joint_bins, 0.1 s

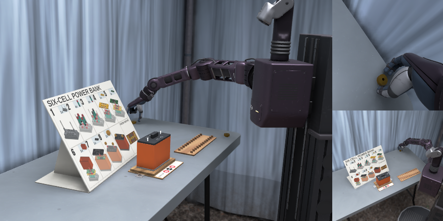R joints 88 68 -113 56 107 -32 -5, 538 -538 23, 0 0 -100, 98 -20 0, 36, tips 13 15 105, 20 64 105, 6 64 105, -8 34 55, -18 33 50. Torso joints 575. Base. Camera 561 1273 505, -10 -97 -23, -100 9 3

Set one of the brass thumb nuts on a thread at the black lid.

128 128 128 128 128 128 128 115 128 128 128 128 128 128 128 128 128 128 128 128 128 128 128 128 128 128 128
